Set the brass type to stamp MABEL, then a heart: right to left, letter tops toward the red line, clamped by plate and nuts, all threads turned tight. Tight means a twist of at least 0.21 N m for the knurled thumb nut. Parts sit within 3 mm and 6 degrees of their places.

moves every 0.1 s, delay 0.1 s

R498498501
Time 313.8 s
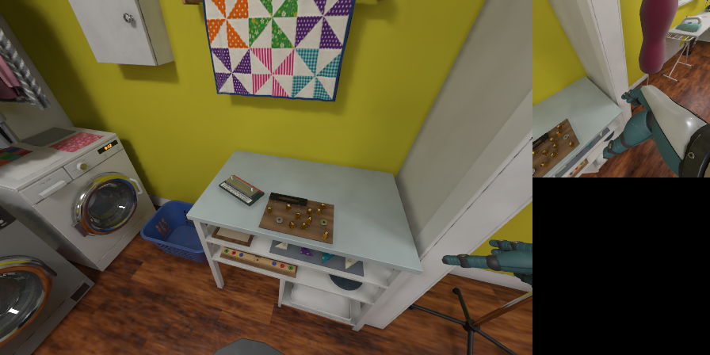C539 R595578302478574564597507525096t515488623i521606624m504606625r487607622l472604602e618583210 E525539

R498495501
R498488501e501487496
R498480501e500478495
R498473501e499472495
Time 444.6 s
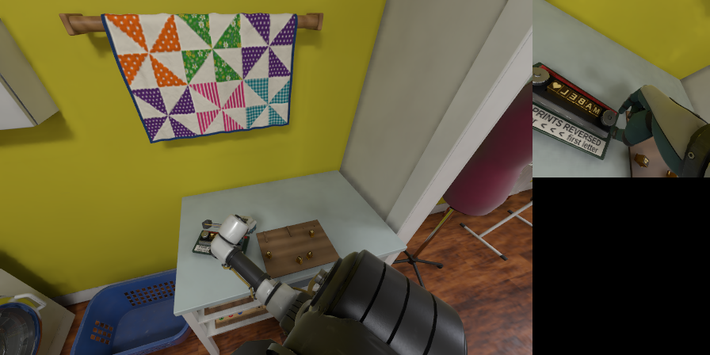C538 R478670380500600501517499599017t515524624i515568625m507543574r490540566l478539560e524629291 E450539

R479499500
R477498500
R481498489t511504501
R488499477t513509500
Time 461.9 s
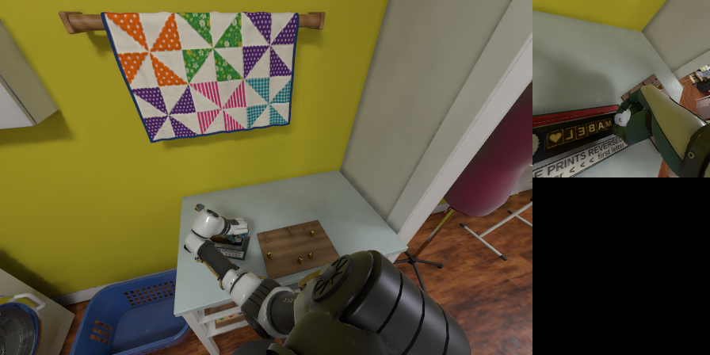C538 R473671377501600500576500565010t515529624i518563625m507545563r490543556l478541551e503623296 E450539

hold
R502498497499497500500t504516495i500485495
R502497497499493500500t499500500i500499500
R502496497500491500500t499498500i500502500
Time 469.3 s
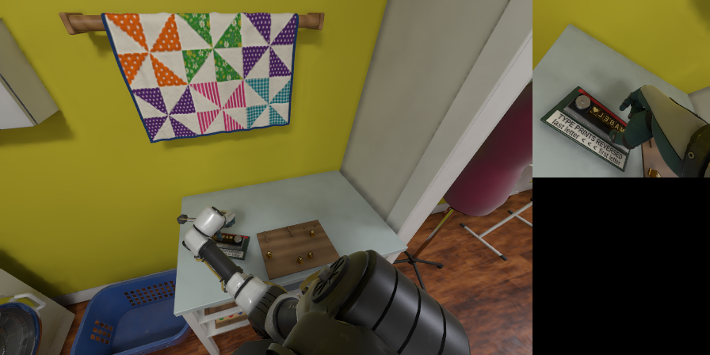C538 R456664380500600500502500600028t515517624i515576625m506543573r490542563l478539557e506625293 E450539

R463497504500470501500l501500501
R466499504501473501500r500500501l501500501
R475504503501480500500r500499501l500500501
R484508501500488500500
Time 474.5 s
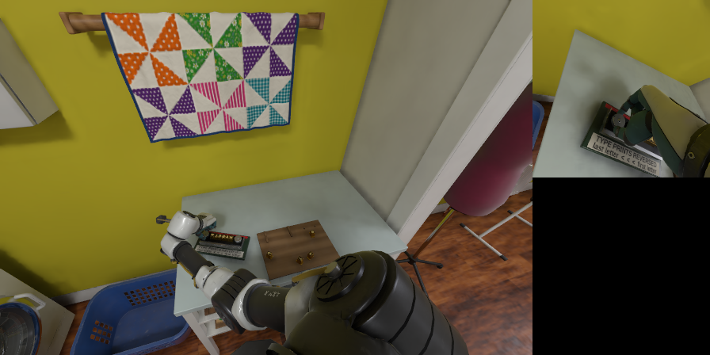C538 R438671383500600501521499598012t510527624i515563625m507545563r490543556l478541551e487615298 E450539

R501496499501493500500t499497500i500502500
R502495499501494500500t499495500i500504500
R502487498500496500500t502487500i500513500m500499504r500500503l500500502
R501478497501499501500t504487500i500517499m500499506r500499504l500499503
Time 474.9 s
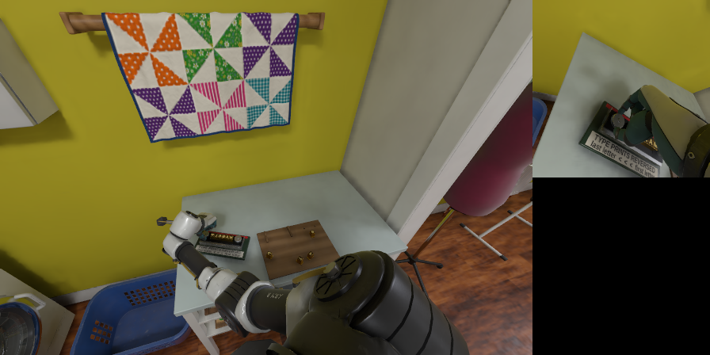C538 R439671383500600501512499599016t509525624i515566626m507545563r490543556l478541551e489617297 E450539

R504466494504501504500t505491501i500512500r500497504l501497504
R508458488508503507500i500504500m499500506r500498505l501498505
R512454483511505509500t502500500m499500506r500500504l500500503
R514456481513506511500r500500504l500500503
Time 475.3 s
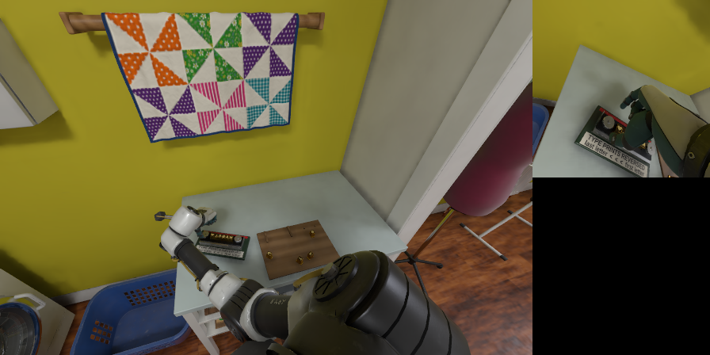C538 R440661381496600505512496599035t513513624i515581625m507544568r490540560l478539555e493620293 E450539

R513464483512506510500
R509474488509504507500r500500502
R504485493l501500502
R501493497502501501500
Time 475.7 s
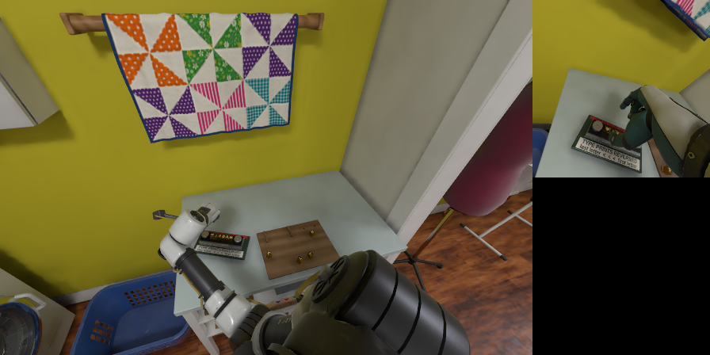C538 R444644376483596523521481596034t514513624i515580625m506544574r490540565l478539558e498625282 E450539

hold
hold
hold
hold
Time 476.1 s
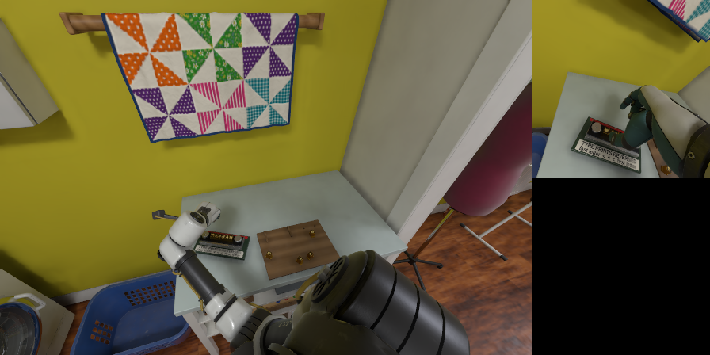C538 R445643375482595525522479595034t515513624i515580625m506544574r490541566l479539560e498626281 E450539

hold
hold
hold
hold
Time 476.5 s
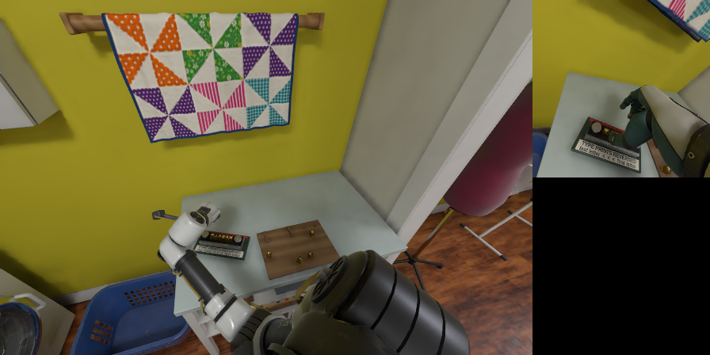C538 R445643375482595525522479595034t515513624i515580625m506544574r490541566l479539560e498626281 E450539

hold
hold
hold
hold
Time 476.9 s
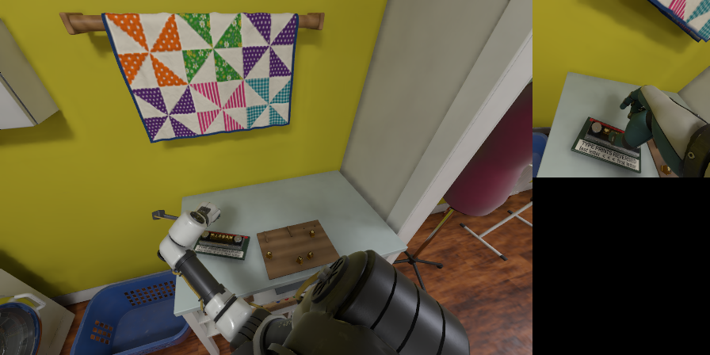C538 R445643375482595525522479595034t515513624i515580625m506544574r490541566l479539560e498626281 E450539

done
